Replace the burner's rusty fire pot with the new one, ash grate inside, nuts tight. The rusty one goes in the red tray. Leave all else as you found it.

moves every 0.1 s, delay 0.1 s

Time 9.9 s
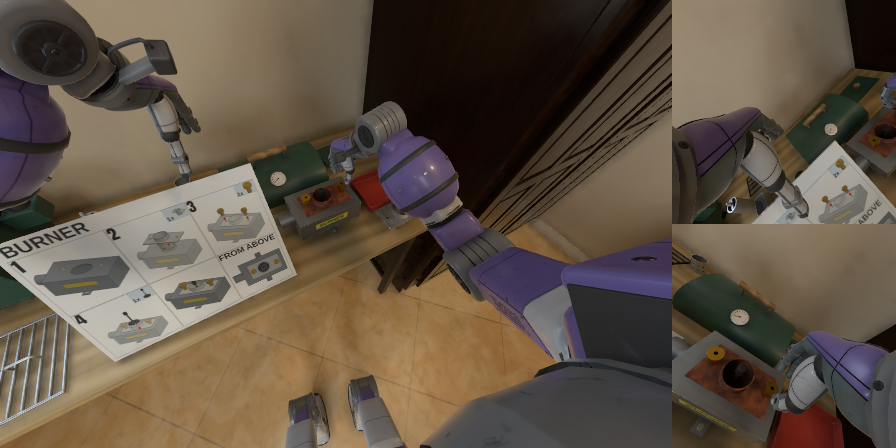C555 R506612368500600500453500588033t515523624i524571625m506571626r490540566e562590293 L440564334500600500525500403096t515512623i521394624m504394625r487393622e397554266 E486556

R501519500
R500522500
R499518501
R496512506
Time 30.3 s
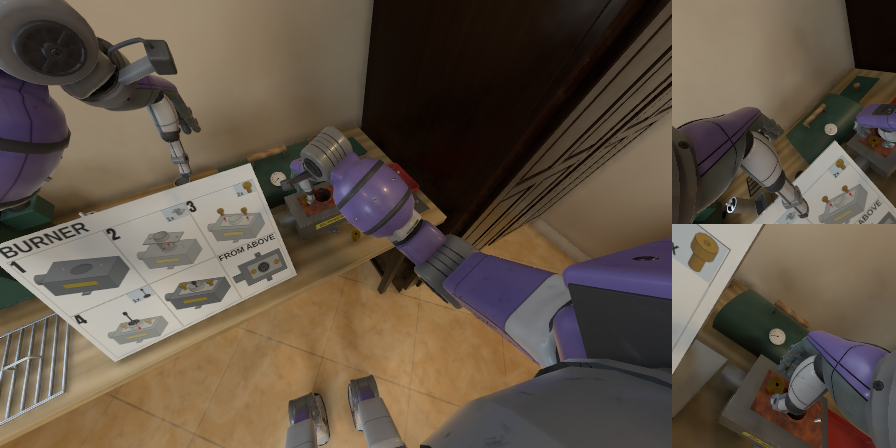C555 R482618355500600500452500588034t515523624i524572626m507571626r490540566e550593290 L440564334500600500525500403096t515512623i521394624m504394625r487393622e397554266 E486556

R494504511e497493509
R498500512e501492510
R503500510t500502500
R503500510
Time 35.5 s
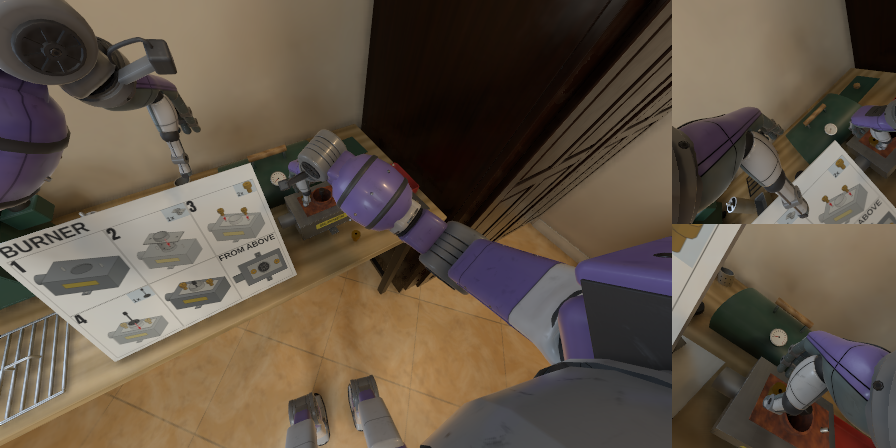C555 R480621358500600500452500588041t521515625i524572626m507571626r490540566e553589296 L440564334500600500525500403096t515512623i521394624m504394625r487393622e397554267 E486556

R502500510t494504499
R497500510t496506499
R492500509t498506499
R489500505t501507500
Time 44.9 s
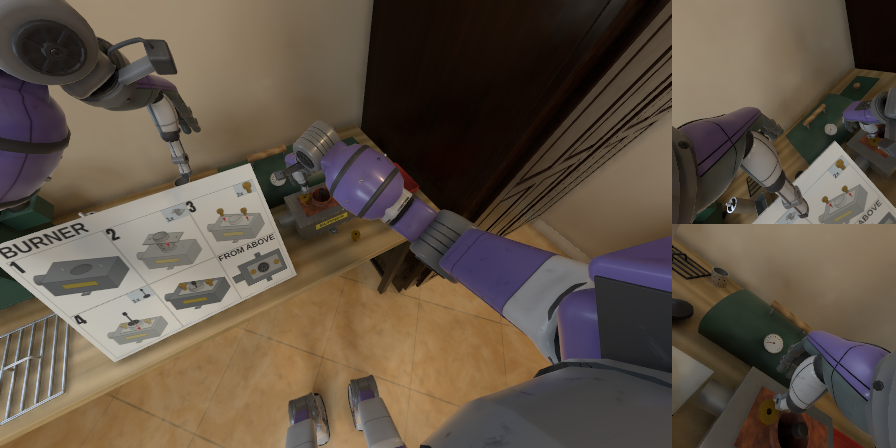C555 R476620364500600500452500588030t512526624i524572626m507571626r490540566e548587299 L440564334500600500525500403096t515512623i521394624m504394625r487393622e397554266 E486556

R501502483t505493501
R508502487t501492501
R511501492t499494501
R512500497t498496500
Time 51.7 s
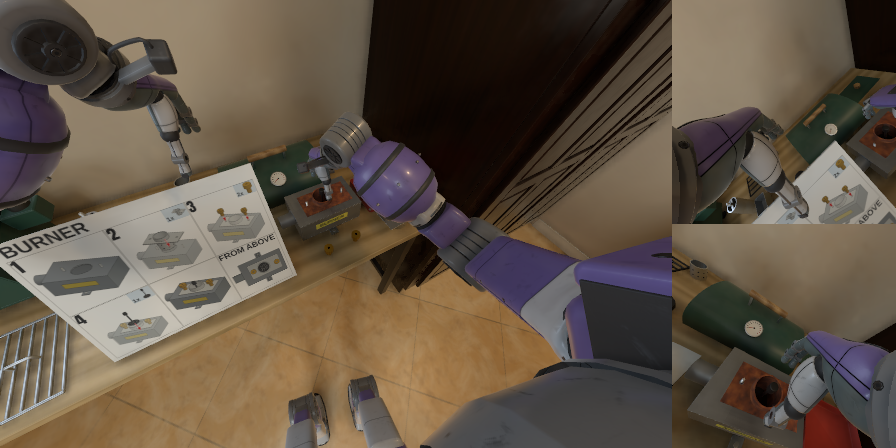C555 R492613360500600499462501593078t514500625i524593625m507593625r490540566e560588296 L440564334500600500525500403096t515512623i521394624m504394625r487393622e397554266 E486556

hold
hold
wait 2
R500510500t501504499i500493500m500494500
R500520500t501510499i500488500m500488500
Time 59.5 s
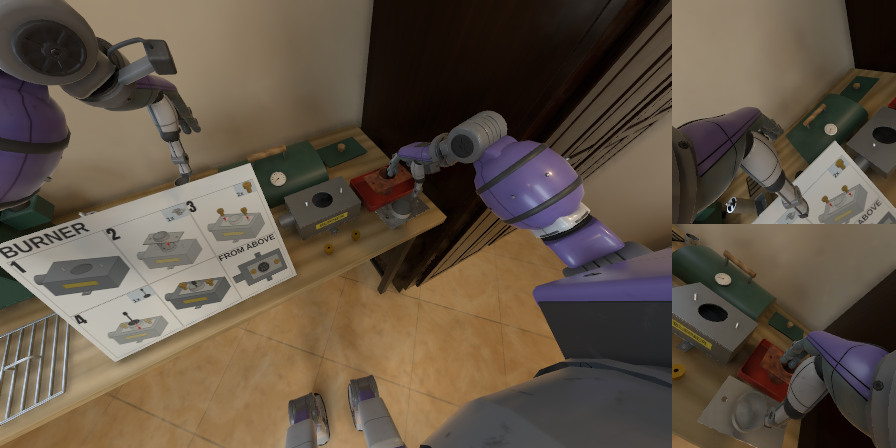C555 R547613359500600501452500587078t515500625i524593626m506593626r490540566e599579280 L440564334500600500525500403096t515512623i521394624m504394625r487393622e397554266 E486556

R503522487
R500516498
hold
R500501500
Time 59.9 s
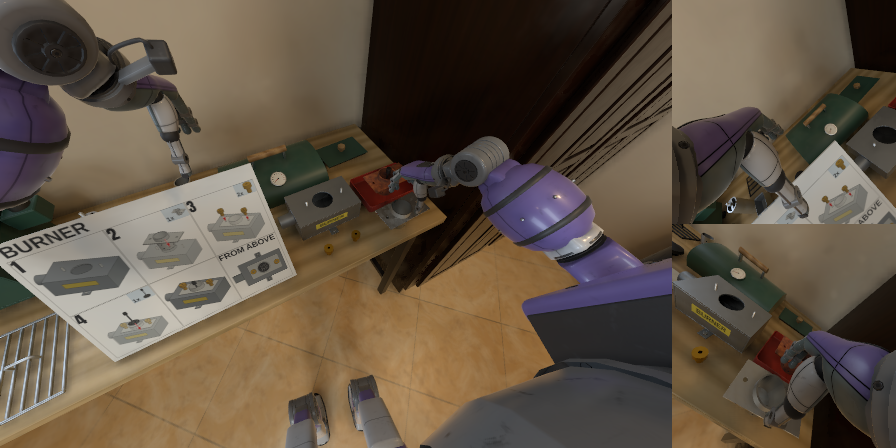C555 R548620353500600500449500586078t515500625i524593626m506593626r490540566e603579272 L440564334500600500525500403096t515512623i521394624m504394625r487393622e397554266 E486556

hold
hold
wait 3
R501508500t500504500i500497500m500495500
R501516500500501500500t500510500i500491500m500489500
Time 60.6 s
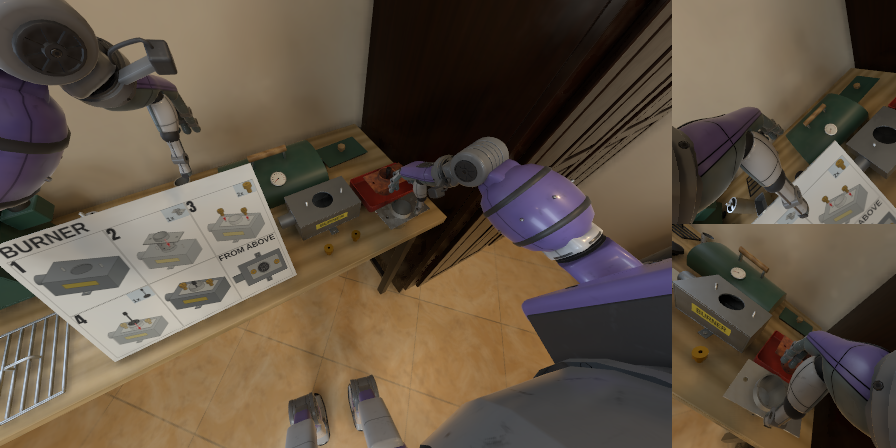C555 R548620353500600500449500586078t515500625i524593626m506593626r490540566e603580272 L440564334500600500525500403096t515512623i521394624m504394625r487393622e397554266 E486556

R501520500500502500500t500510500i500490500m500488500
R501517500500502500500t500510500i500490500m501488500
R501514499500502499500t500509500i500490500m501488500
R500509499t500509500i500489500m500500499
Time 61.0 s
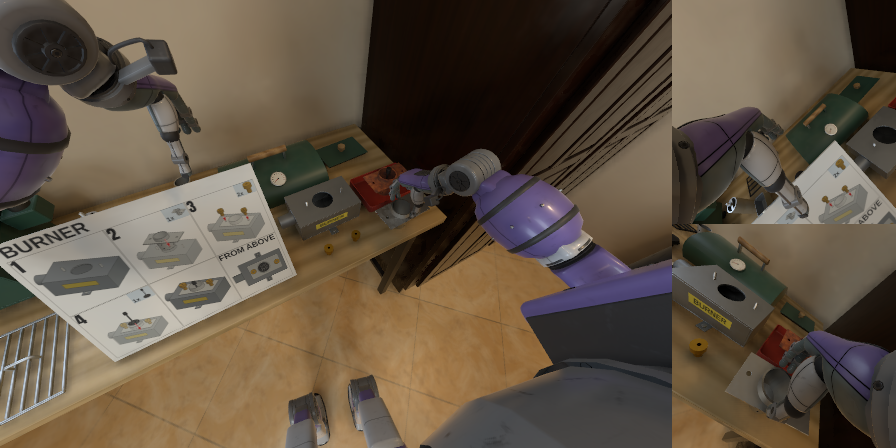C555 R549627354500600500451500587056t515511625i524582626m506581626r490540566e602582270 L440564334500600500525500403096t515512623i521394624m504394625r487393622e397554266 E486556

R500506499t501504500i499499500m500498499
Rt502517498i499495499m499492498r500500498
R501502500500501500500t504528494i498488497m499485496r500500497
Rt504531493i498485497m500484496
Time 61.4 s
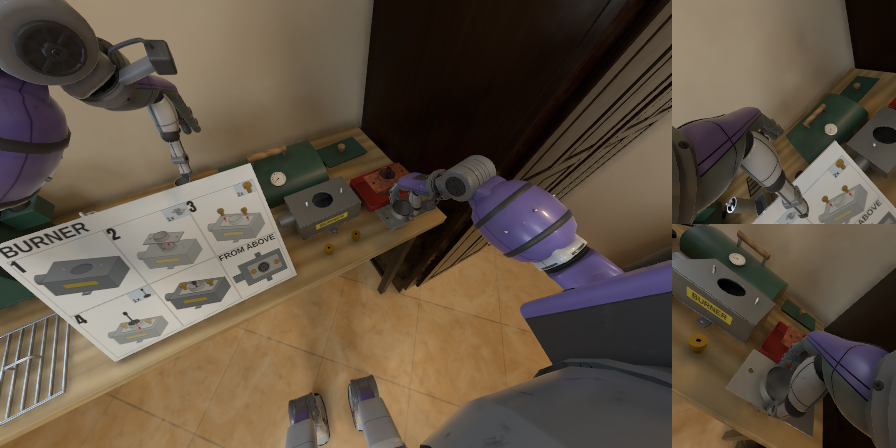C555 R549630353500600500452500588052t514512625i524580626m506579625r490540565e601583270 L440564334500600500525500403096t515512623i521394624m504394625r487393622e397554267 E486556

Rt503532492i498482497m500481495r500500497
Rr500500497
hold
Rr500500497
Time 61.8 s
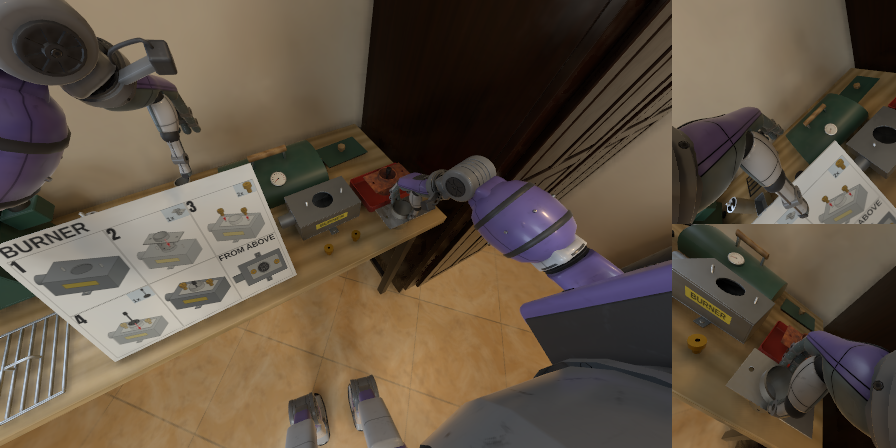C555 R549630354500600500453500588050t515513624i524579625m506578625r490540561e601583270 L440564334500600500525500403096t515512623i521394624m504394625r487393622e397554266 E486556

hold
R500498500500501500500
R500487500m500483495r500501498
R500473500
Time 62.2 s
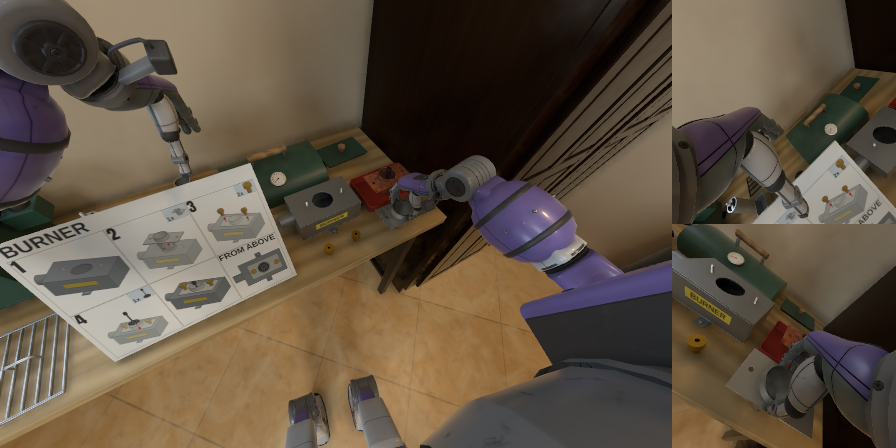C555 R549630353500600500453500588050t515513624i524579626m506577625r490540559e601583270 L440564334500600500525500403096t515512623i521394624m504394625r487393622e397554266 E486556

R500457501
R498450500t502533492r500501499
R492448501
R482453502
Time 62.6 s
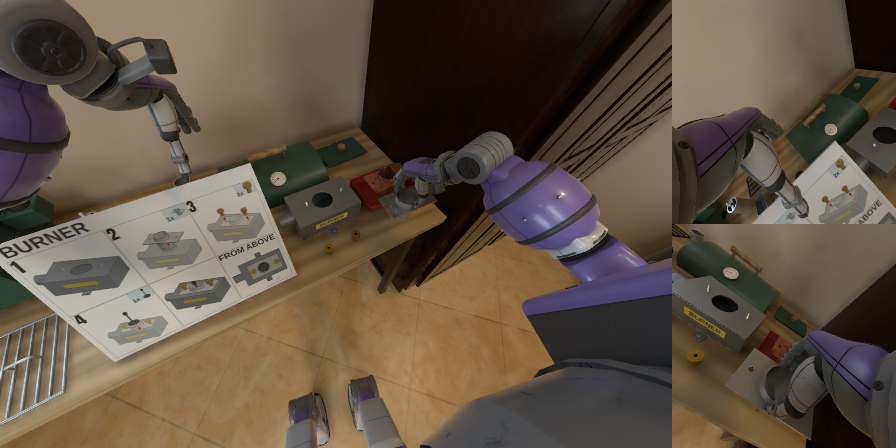C555 R548615353500600500454500589050t515513624i524578626m506577625r490542557e604578273 L440564334500600500525500403096t515512623i521394624m504394625r487393622e397554266 E486556

R467468504
R454485506500501500500
R447496507
R447500507500501500500
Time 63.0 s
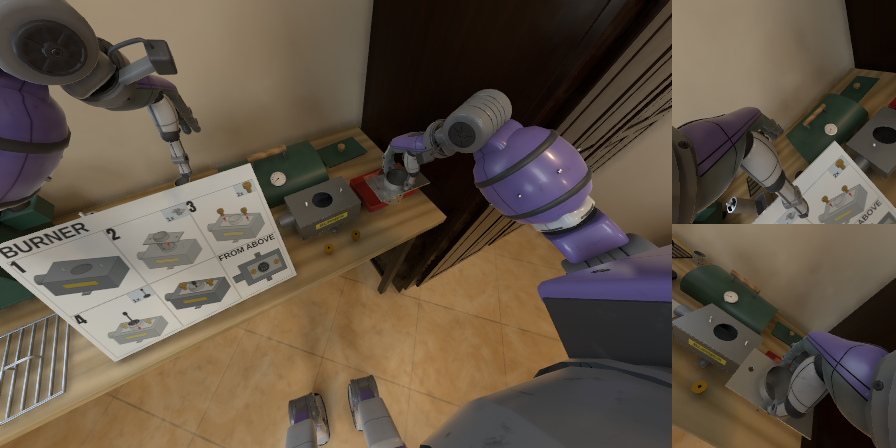C555 R536601355500600500454500589050t515513624i524578626m506577625r490542556e597578284 L440564334500600500525500403096t515512623i521394624m504394625r487393622e397554266 E486556

R448501507500501501500
R448501506500501501500
R447502506500501500500
R447503506501501500500
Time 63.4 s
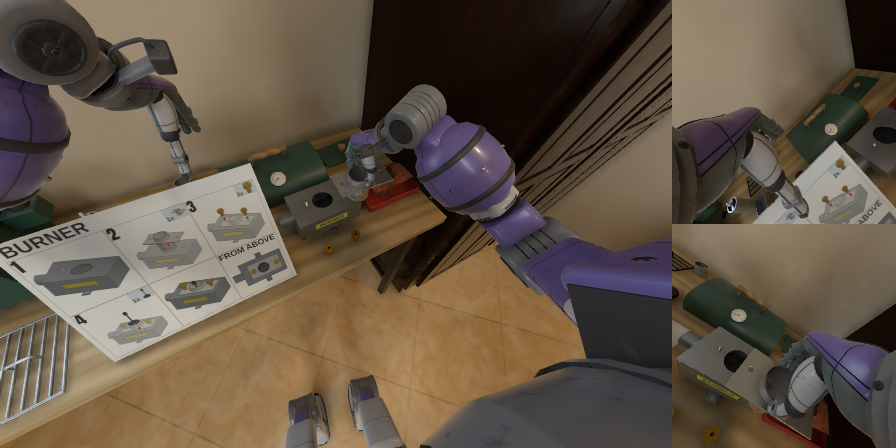C555 R514602358500600500456500590050t515513624i524578626m506577625r490542556e579583294 L440564334500600500525500403096t515512623i521394624m504394625r487393622e397554266 E486556

R454507505501501500500
R462513504
R479518503
R493519501
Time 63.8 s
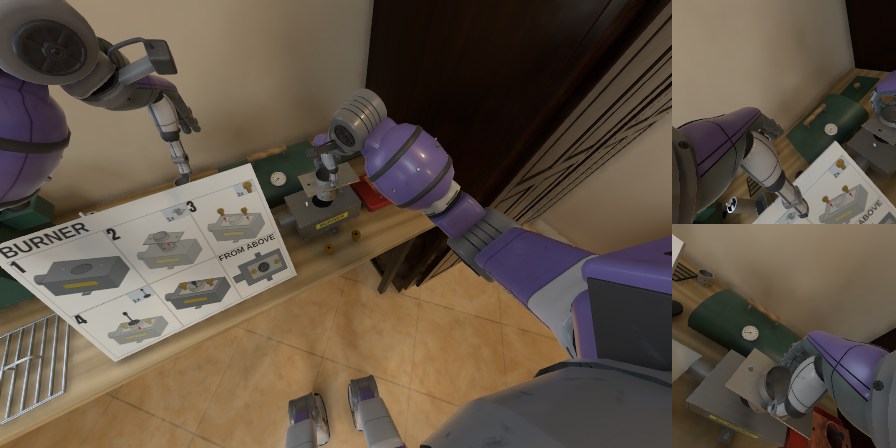C555 R494605360500600500457500590050t515513624i524578626m506577625r490542556e562585299 L440564334500600500525500403096t515512623i521394624m504394625r487393622e397554266 E486556

R500514499
hold
hold
hold
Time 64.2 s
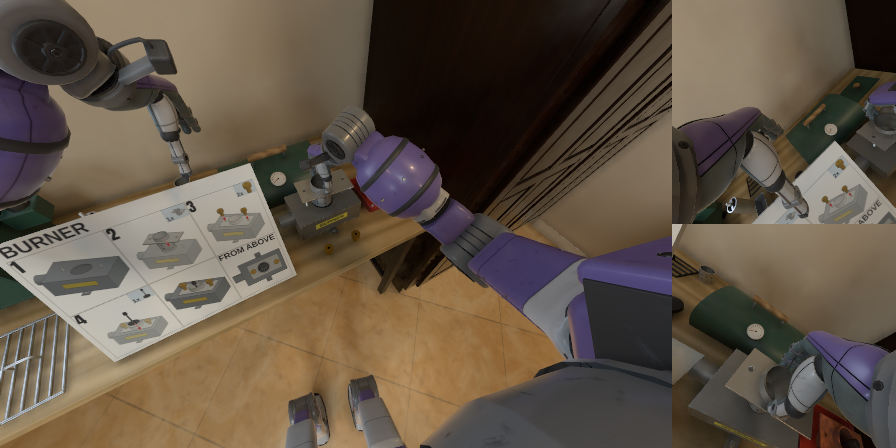C555 R492611360500600500457500590050t515513624i524578626m506577625r490542556e561587297 L440564334500600500525500403096t515512623i521394624m504394625r487393622e397554266 E486556

hold
R501499500500501500500
hold
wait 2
R499501502500495500500t501533492i499483497m499483496r500501499
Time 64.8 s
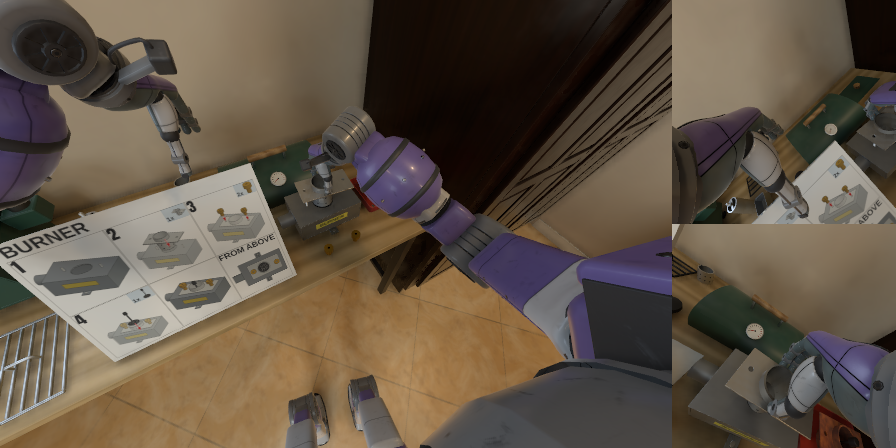C555 R493611360500600500458500591050t515513624i524578626m506577625r490542556e561587297 L440564334500600500525500403096t515512623i521394624m504394625r487393622e397554266 E486556

R499502503500492499500
R500505503500494499500
R500508501
R500511500
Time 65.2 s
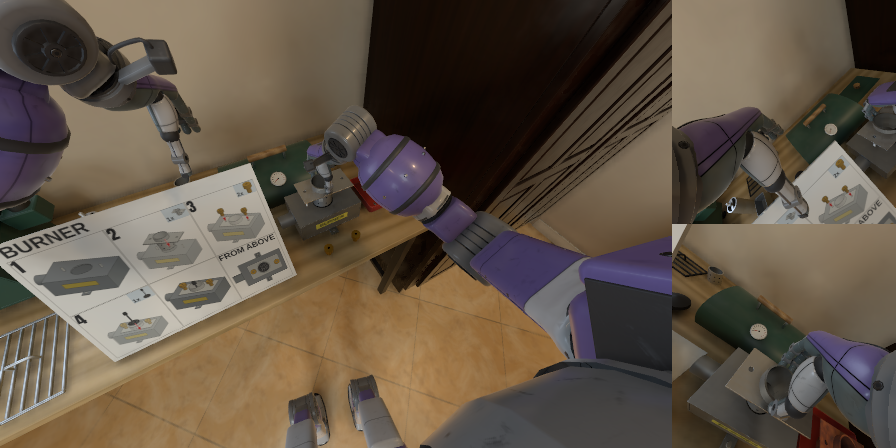C555 R492612361501600500451500587049t514513624i524578626m506577626r490543555e562586298 L440564334500600500525500403096t515512623i521394624m504394625r487393622e397554266 E486556

R500512500
R500512500
R500511500
R500508500
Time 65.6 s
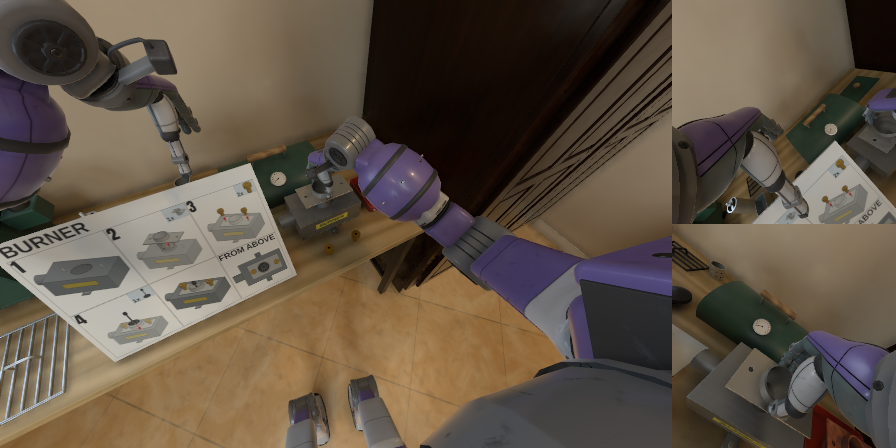C555 R492617361501600500451500587049t514513624i524578626m506577626r490543555e562588296 L440564334500600500525500403096t515512623i521394624m504394625r487393622e397554266 E486556

R500505499
hold
R500500500
hold
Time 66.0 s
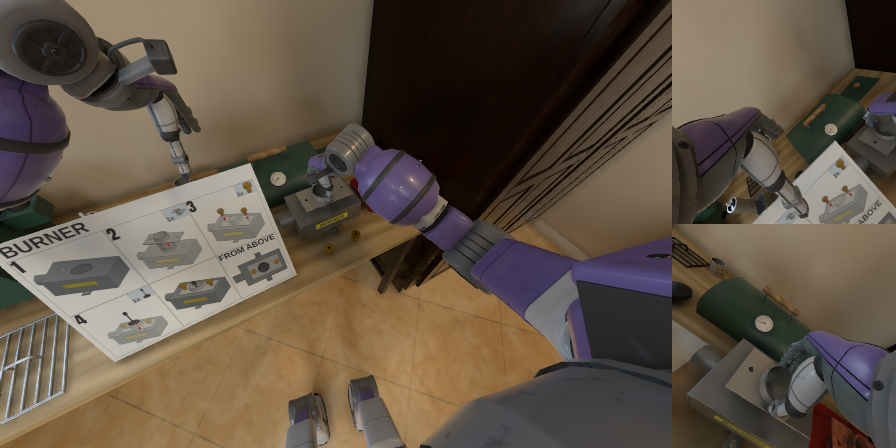C555 R492620361501600500451500587049t514513624i524578626m506577626r490543555e562588295 L440564334500600500525500403096t515512623i521394624m504394625r487393622e397554266 E486556

hold
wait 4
R500500499500501499500
R499502499501501498500
R499504499
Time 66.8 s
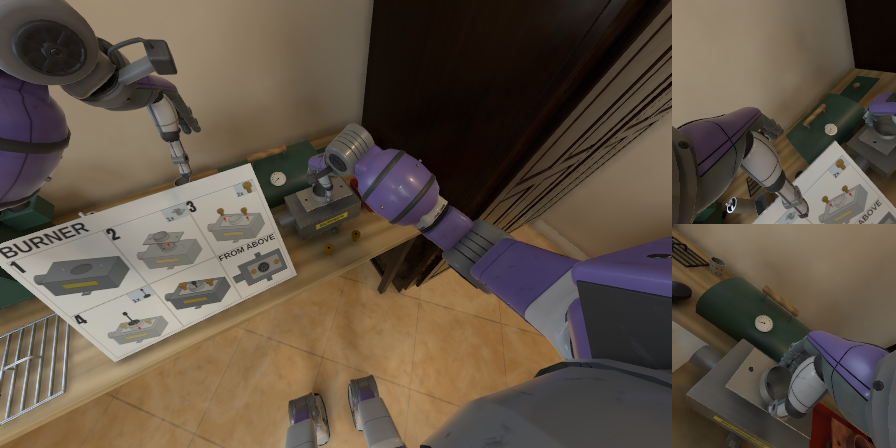C555 R492620361501600500451500587049t514513624i524578626m506577626r490543555e562588295 L440564334500600500525500403096t515512623i521394624m504394625r487393622e397554266 E486556

R500505500
R500504500
R500504500
R500504500
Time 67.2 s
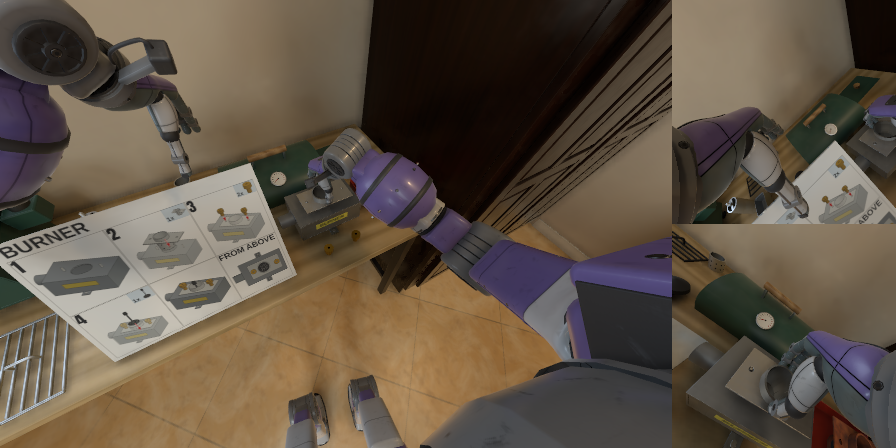C555 R492622361503600501452500587049t514513624i524578626m506577626r490543555e561589295 L440564334500600500525500403096t515512623i521394624m504394625r487393622e397554266 E486556

R500504500
R500504500
R500504500
R500504500
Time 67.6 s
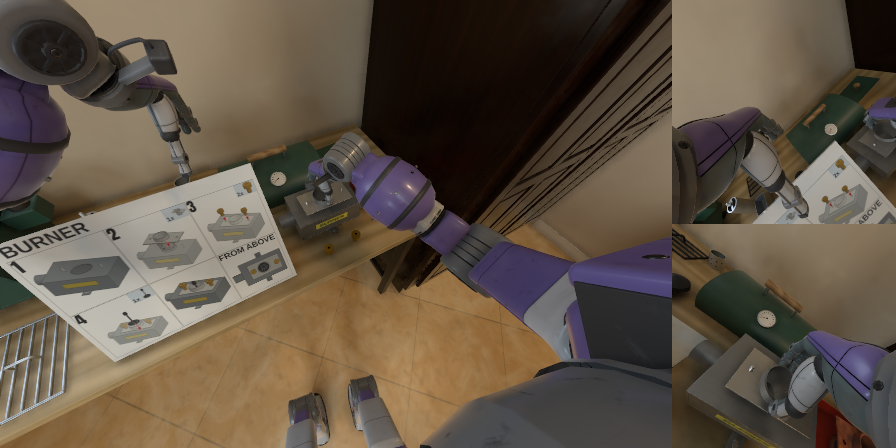C555 R492624361503600501452500587049t514513624i524578626m506577626r490543555e561589294 L440564334500600500525500403096t515512623i521394624m504394625r487393622e397554266 E486556

R500503499
R500502499
Rt503533492i498483497m500482495
R500501500
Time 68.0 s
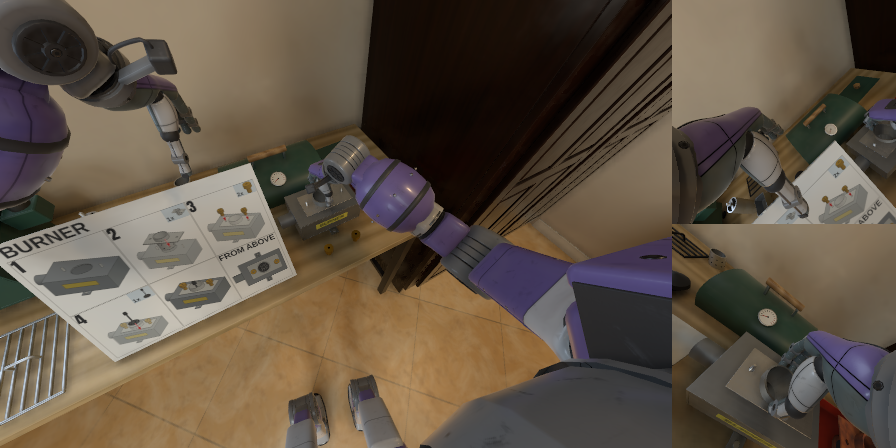C555 R492625361503600501452500587049t514513624i524578626m506577626r490543555e561590294 L440564334500600500525500403096t515512623i521394624m504394625r487393622e397554266 E486556

hold
R500499500500500500500
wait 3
R500501500t502520497i499490498m500489497
R500502500499501500500t500503500i500498500m500498500
Rt500499500i500501500m500501500
Rt500499500i500502500m500502500
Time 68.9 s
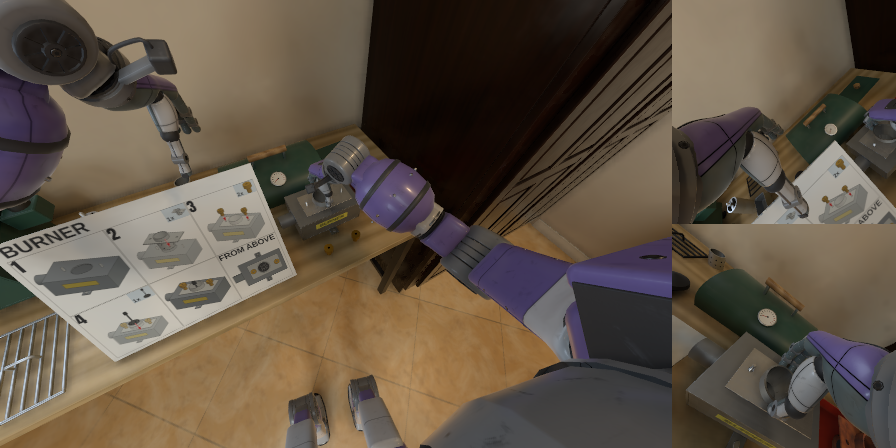C555 R492625361502600501452500588052t514512624i524579626m506578626r490543555e561590294 L440564334500600500525500403096t515512623i521394624m504394625r487393622e397554267 E486556

Rt500499500i500502500m500502500
R500499500t500498500i500502500m500502500
R500488500t500496500i500505500m500505500r500499503
R500476499t501498500r500497506
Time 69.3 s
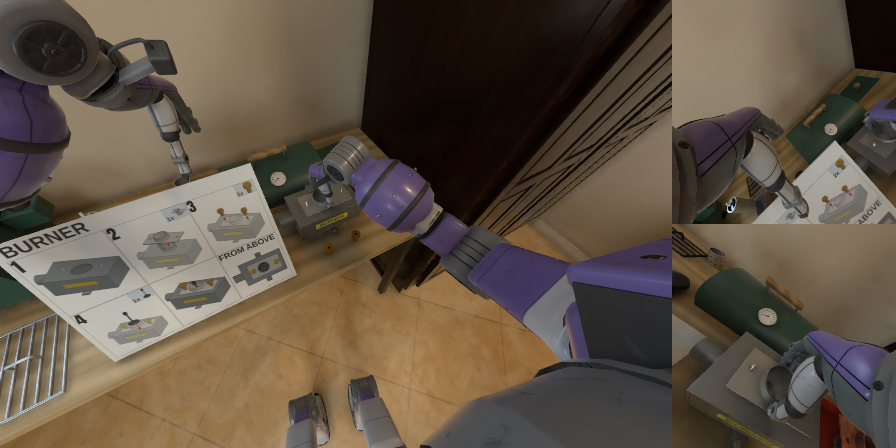C555 R492625361503600501452501588056t514510624i524582626m506581626r490543555e561590294 L440564334500600500525500403096t515512623i521394624m504394625r487393622e397554266 E486556

R501467493t501500500i499501500r500498507
R502467485t501502500m500500499r500498506
R504478471500500501500t500502500r500500505
R506492458r500500503
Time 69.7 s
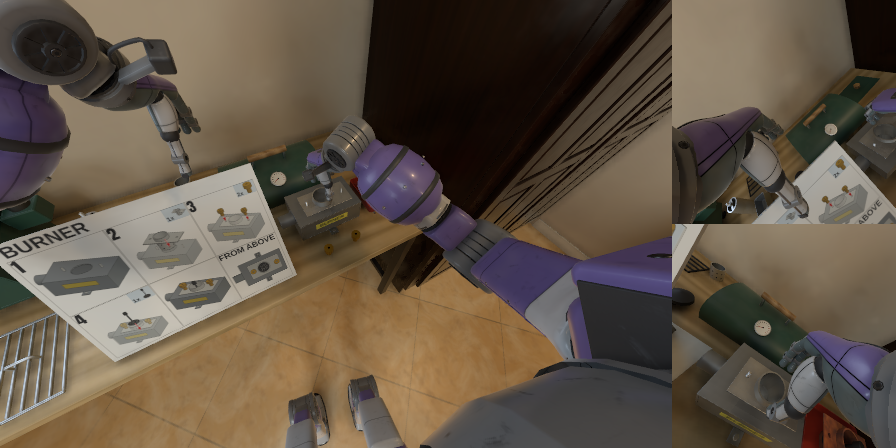C555 R493612357502600501452500588060t515509624i524584626m506584625r490540563e562588295 L440564334500600500525500403096t515512623i521394624m504394625r487393622e397554266 E486556

R507500451499501500500
R507503451499501500500
R506511454
R505521458
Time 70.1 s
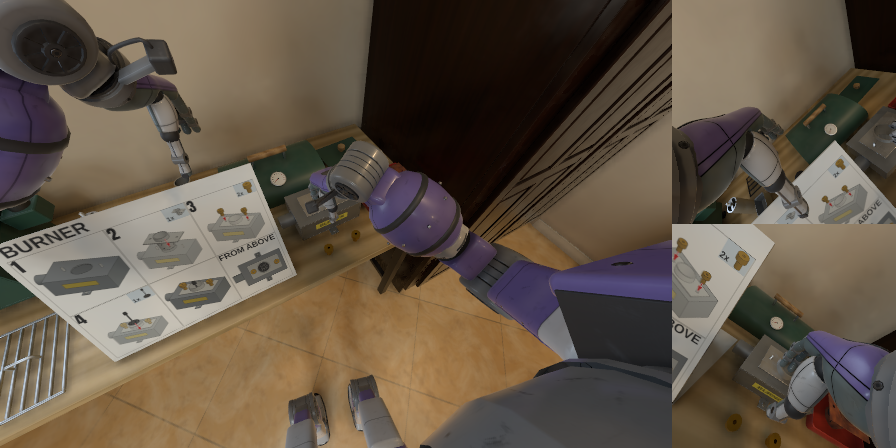C555 R496612337501600501453499588059t515510624i523584626m506584625r490540566e569593287 L440564334500600500525500403096t515512623i521394624m504394625r487393622e397554266 E486556

R504534471499500500500e516508474
R502541487
R501539496
R500530498499500501500
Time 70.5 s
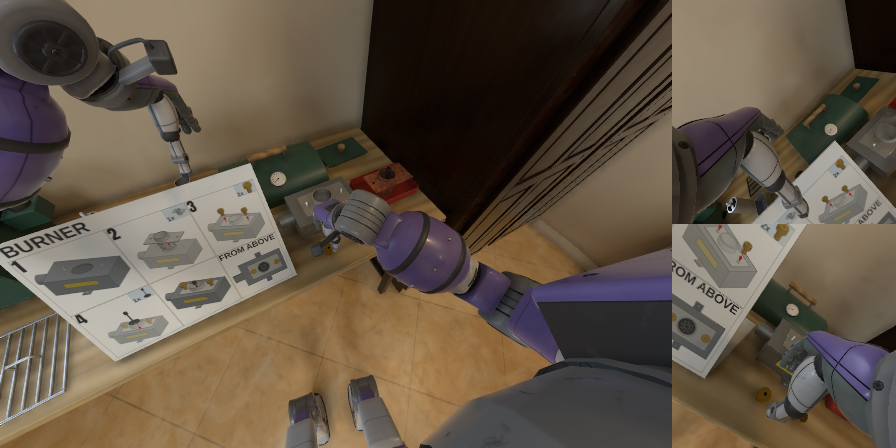C555 R497627327501600500453500588059t515510624i523584626m506584625r490540566e575597276 L440564334500600500525500403096t515512623i521394624m504394625r487393622e397554267 E486556

R500516499
R500506500
hold
hold
hold
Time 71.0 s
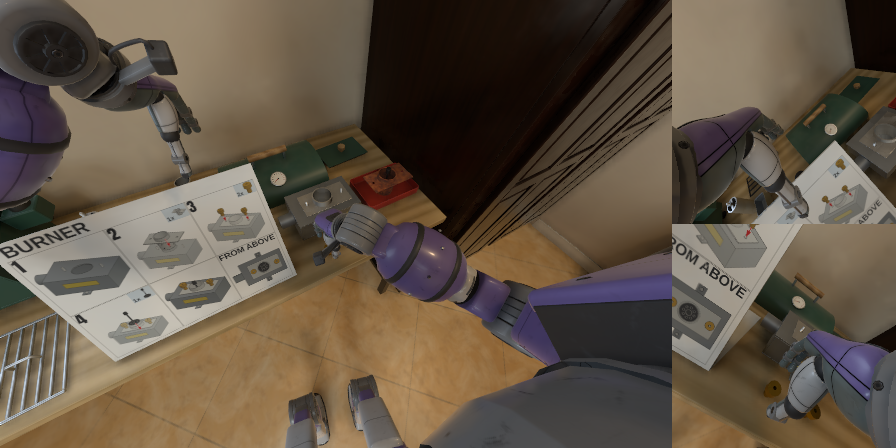C555 R497633326500600500453500588059t515510624i523584626m506584625r490540566e576598273 L440564334500600500525500403096t515512623i521394624m504394625r487393622e397554266 E486556

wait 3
R501506500t500505500i500495500m500495501
R503512500t500511500i500489500m500489501
R503516499t500511500i500488500m500488500
R501514500t500511500i500488500m500487500
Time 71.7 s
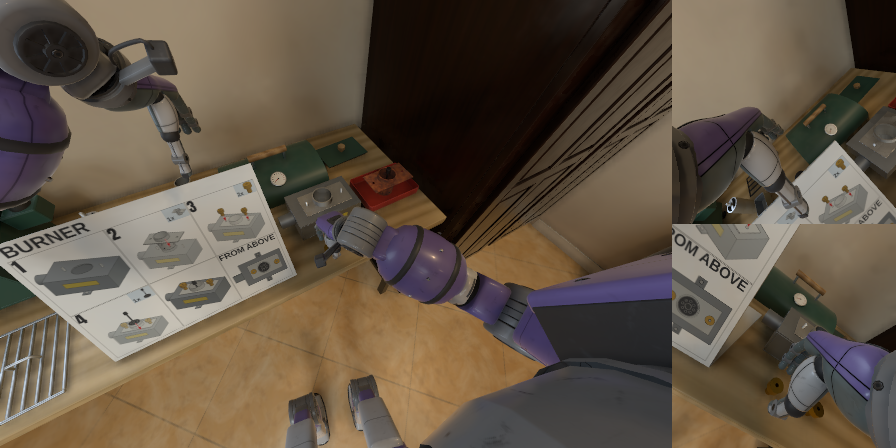C555 R498636326500600500453500588044t515517625i523576626m506576626r490540566e576598272 L440565334500600500525500403096t515512623i521394624m504394625r487393622e397554266 E486556

R500511500t500510500i500487500m500487500
R500508500t500510500i500487500m500488500
Rt500511500i500493500m500494500
Rt500501499i500498499m500499499
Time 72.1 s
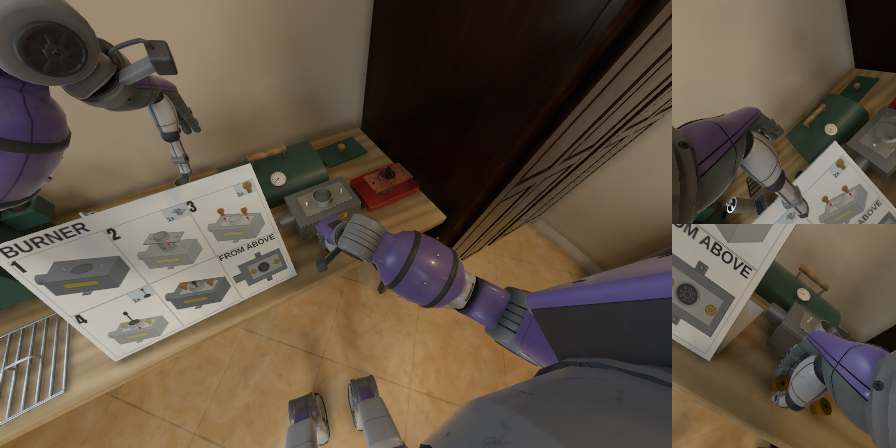C555 R498640327500600500453500588020t515527625i524562626m506562626r490540566e576599271 L440564334500600500525500403096t515512623i521394624m504394625r487393622e397554266 E486556

Rt501508497i499495498m500496497r500500499
Rt501515495i498491497m500492496r500500497
Rt502520494i498490497m500490496
R500500500r500500497
